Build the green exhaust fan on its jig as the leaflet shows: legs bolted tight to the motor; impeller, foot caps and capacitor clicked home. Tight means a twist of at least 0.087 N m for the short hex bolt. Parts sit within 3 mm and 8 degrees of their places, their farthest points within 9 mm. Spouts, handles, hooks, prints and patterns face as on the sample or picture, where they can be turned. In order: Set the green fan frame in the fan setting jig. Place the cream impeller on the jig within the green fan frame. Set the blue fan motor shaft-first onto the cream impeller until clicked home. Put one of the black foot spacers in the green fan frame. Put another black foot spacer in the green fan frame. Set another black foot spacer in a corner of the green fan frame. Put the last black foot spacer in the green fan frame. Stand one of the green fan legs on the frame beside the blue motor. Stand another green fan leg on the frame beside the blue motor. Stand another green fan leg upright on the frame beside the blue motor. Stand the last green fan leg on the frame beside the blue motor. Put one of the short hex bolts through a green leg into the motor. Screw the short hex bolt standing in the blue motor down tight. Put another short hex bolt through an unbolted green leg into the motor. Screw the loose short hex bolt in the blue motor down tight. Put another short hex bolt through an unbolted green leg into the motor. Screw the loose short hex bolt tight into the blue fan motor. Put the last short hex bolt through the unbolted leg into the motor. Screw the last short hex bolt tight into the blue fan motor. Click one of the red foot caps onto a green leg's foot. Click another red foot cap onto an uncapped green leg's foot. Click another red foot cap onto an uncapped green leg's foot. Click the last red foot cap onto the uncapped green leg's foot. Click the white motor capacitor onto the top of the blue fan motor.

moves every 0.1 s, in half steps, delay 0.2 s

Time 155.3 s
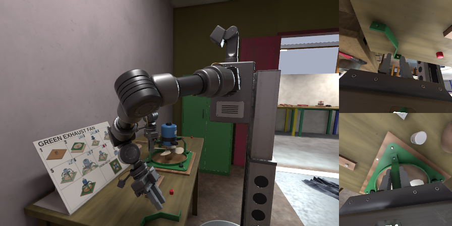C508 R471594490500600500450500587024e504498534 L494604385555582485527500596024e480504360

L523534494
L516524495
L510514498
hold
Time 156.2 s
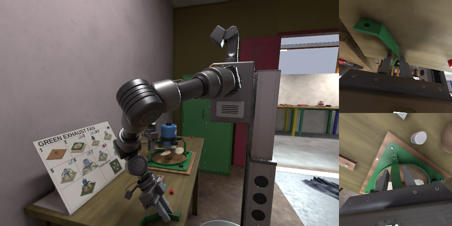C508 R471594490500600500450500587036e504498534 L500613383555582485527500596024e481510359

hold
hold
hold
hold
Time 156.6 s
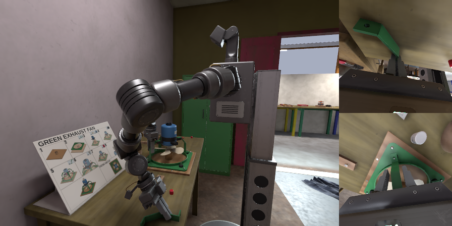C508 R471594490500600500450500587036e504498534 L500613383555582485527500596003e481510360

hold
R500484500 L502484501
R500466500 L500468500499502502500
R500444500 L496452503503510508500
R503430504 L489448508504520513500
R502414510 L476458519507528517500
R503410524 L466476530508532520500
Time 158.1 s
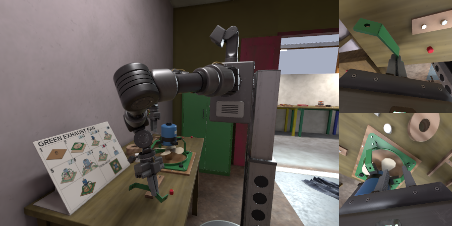C508 R473569519500600500450500587036e508476563 L486600397521596481568500573003e478499361

R508486619 L494492551519534515500
R509486617 L500492552520532513500
R508486619 L506492553520532510500
R509486613 L513494554520532510500
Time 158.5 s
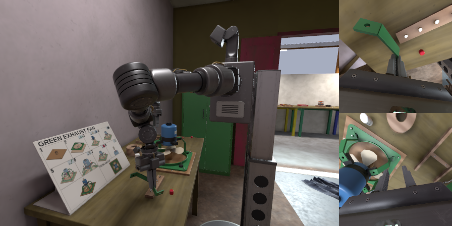C508 R475566542500600500450500587036e515473581 L483598406507599489583500555003e478499361

R507488591 L516494556522534509500
R504492565e526490532 L519494555523534508500
R501494532e513490514 L521494556521534507500
R501496512e506494505 L521496556522532505500
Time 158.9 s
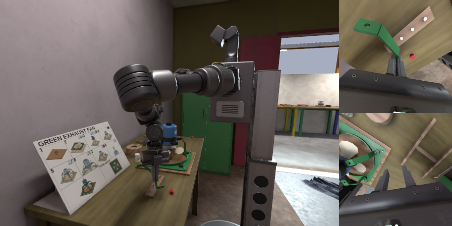C508 R476564562500600500450500587036e524471595 L484597416499600501593500538003e478501361

R500500500e502498501 L522496557523532503500
L522494557523534503500
L524492558524534501500e505506496
L523492555523534499500e504506497
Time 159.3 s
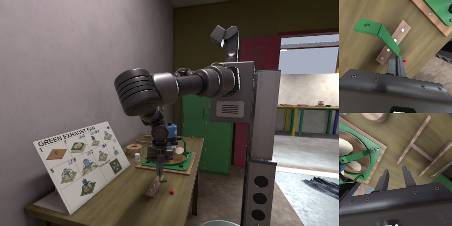C508 R477563568500600500450500587036e526470596 L489596428498598518599500512003e479503360

L523492555523532499500
R500500500 L525492556524532497500
L527492557522534496500
L528492555523534494500
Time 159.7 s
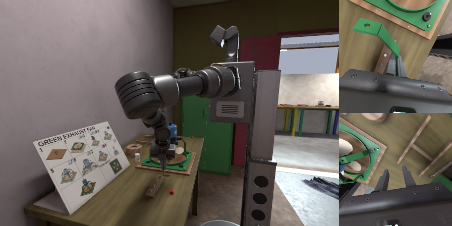C508 R477563568500600500450500587036e526470596 L494595440504594533599500489003e480505360

L526492554522534493500
L526492554522534491500
L529492553521534490500
L529492553521532490500
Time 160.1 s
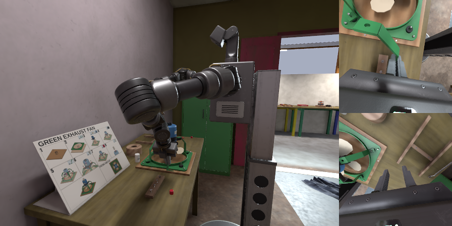C508 R477563568500600500450500587036e526470596 L499593451516588545594500466003e479509362

L529492553520532488500
L527490552518534487500e474510545
L528490551518534487500e474512554
L529490549516534486500e475514557
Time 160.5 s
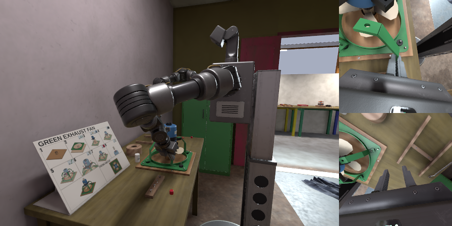C508 R477563568500600500450500587036e526470596 L505592461533579551584500445003e475513369

L529490549515532483500e476514560
L530492547515532483500
L526500541515532483500
L522508532514532482500
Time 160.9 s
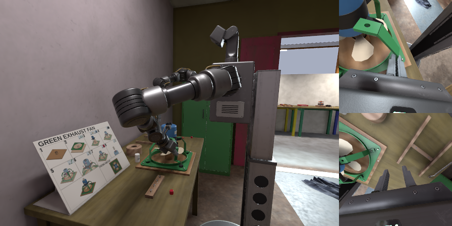C508 R477563568500600500450500587036e526470596 L510590471553569549568500427003e470515380

L513518518509522487500
L505522507503510495500
L503518499
L501508498500500500500
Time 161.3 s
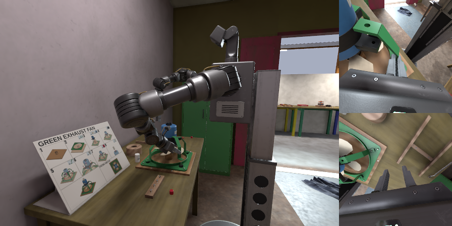C508 R477563569500600500450500587036e526470596 L515591478570558543552500415003e467519392

hold
hold
hold
L500502500
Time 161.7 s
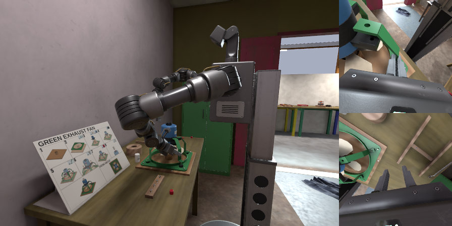C508 R477563568500600500450500587036e526470596 L515594478570557542551500414003e467521394

L500506500500502500500
L501510498
L500512500499502502500
L500512500499502502500
L500512500
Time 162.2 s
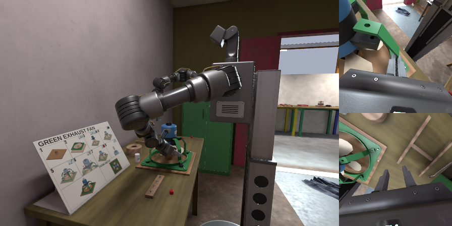C508 R477563568500600500450500587036e526470596 L515595478571557541550500414003e467521394

L500512500500502500500
L500512500
L500512500
L500512500
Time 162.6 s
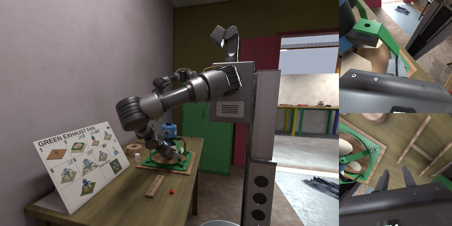C508 R477563568500600500450500587036e526470596 L515597478571558540550500413003e467522396

L500512500
L498514499
L500500500
hold
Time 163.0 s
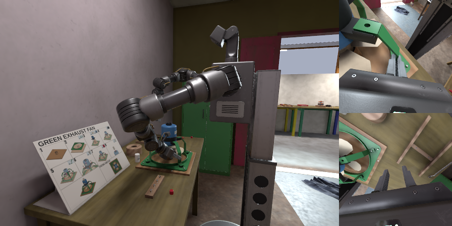C508 R477563568500600500450500587036e526470596 L515599478571557540549500413003e467523397

hold
hold
hold
hold
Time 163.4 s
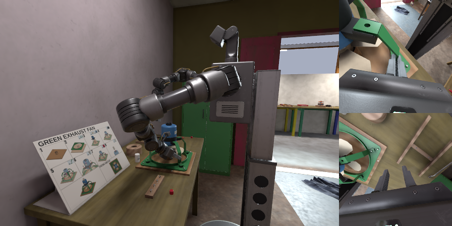C508 R477563568500600500450500587036e526470596 L515599478571558540549500413003e467524396

L500500500500500500513
hold
hold
hold
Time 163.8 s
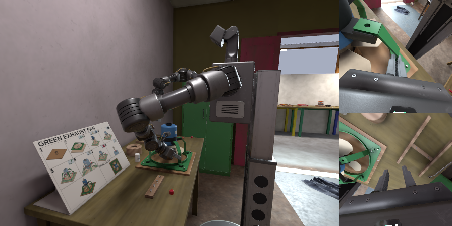C508 R477563568500600500450500587036e526470596 L515599478571558540549500413003e467524396

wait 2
L488490494
L476480485499500502500
L458468476496502507500
L450464470494504512508
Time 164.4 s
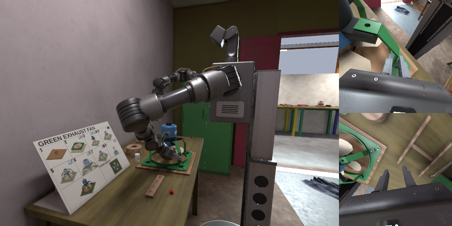C508 R477563568500600500450500587036e526470596 L514599478571558540549500413016e467523396

L452476462486506522500
L465494455483508529500
L472506449482510535500
L474510446482510538500
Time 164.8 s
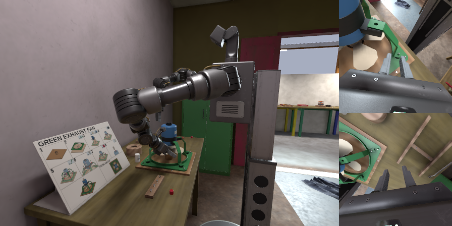C508 R477563568500600500450500587036e526470596 L505593472567565536547500412024e465514393

L473512443482510538500
L474512446483510536500
L474512446483510536500
L474512446482508538500
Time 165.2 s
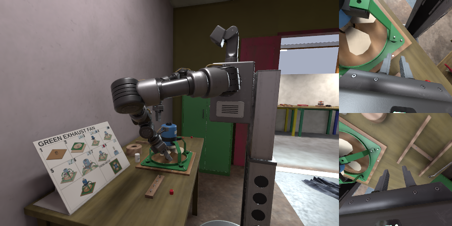C508 R477563568500600500450500587036e526470596 L500594461549584523541500409024e464506391

L473510443484508539500e496472503
L472510445485510537500e495476509
L472508445485510537500e497488510
L473510448486510540500e495496513
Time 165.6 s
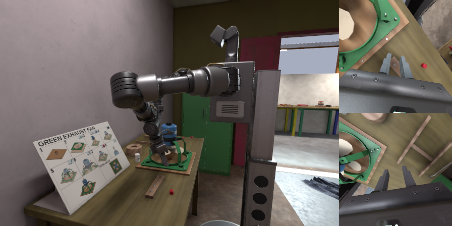C508 R477563568500600500450500587036e526470596 L494597450527596511536500407024e464501391

L473512452486510540500
L474518459487510538500
L482522475491506529500
L489522490494504520500
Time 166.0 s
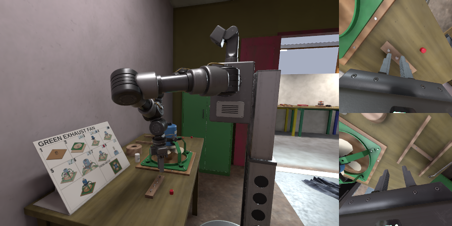C508 R477563568500600500450500587036e526470596 L489599440501600500529500404024e463499393

L496514498497502510500
hold
L500502500
hold
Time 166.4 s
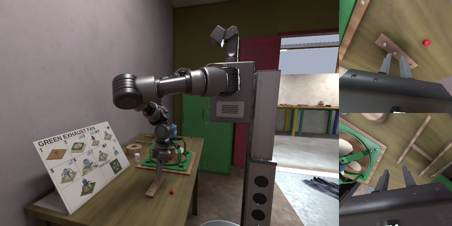C508 R477563568500600500450500587036e526470596 L486603437485599496526500403024e462503399

L500500500
L500504500
L499516502
L499526502
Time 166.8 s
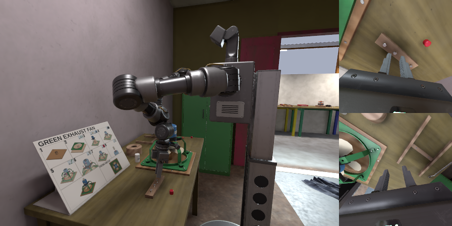C508 R477563568500600500450500587036e526470596 L486603436485599496526500403024e462503399

L497534501500502500500
L496530500
L496520498
L498508499
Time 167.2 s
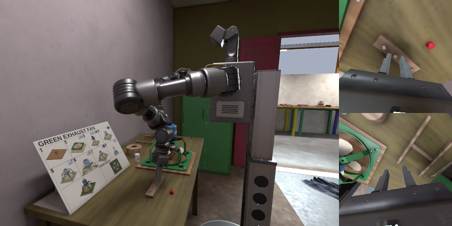C508 R477563568500600500450500587036e526470596 L485609437485599496525500403024e463507399

hold
hold
L500500500500500500484
hold
hold
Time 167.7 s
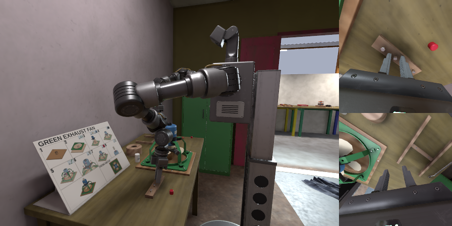C508 R477563568500600500450500587036e526470596 L485610437485599496525500403024e463509398

hold
hold
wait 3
L500486500
L499466497500498500500
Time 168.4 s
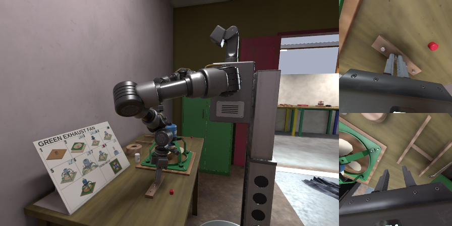C508 R477563568500600500450500587036e526470596 L485610437485599496525500403010e463509398

L498442483501494498500
L503428472501490494500
L533444501500488491500e491452518
L564468542500488491500e481478598
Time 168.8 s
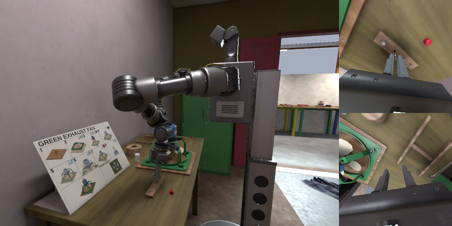C508 R477563569500600500450500587036e526470596 L485604435486599496527500404010e463504396

L583486575499490493500e477500653
L586490581498490495500
L588490582498490495500
L589496576501490494500
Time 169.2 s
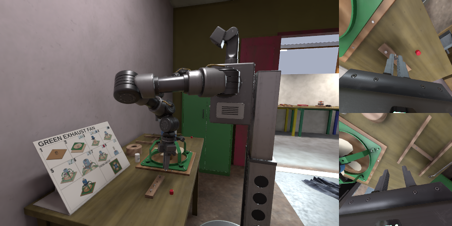C508 R477563568500600500450500587036e526471596 L497596443492600495535499406010e460499409

L589494576501490494500e532494663
L587492579501490494500e548478663
L583490584500490496500e558478649
L579486586500490496500e558482623
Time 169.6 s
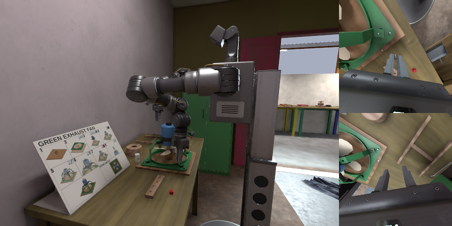C508 R476563568500600500450500587036e526470596 L515595458496600495541497409010e464500443

L568478590502490496500
L552470595501492498500
L532462600502494501500
L510454602501496503500
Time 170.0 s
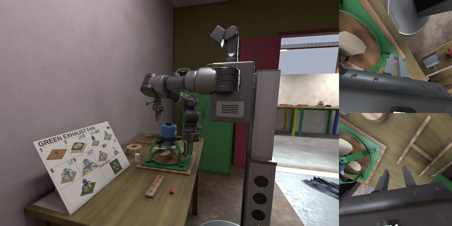C508 R477563569500600500450500587036e526470596 L529591476499600495547496412010e476495470

L490448601499496506500
L474446597498498508500
L466442595498500508500
L460444590498500508500
